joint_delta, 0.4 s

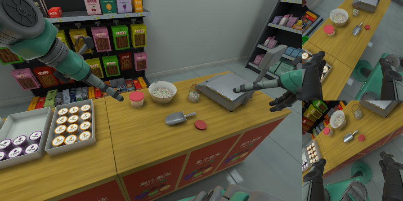R joints 58 -6 13 26 5 28 62, 293 -427 406, 50 19 -84, -30 -88 -38, 126, tips 0 -75 146, 12 74 147, -12 74 147. L joints -20 -6 11 25 -2 25 59, 401 55 445, 27 -45 -85, -81 -59 5, 126, tips 0 75 145, 12 -74 147, -12 -74 147. Camera 32 -17 699, 73 -16 -66, -21 -98 0

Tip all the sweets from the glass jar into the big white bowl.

R440515486512514456479500
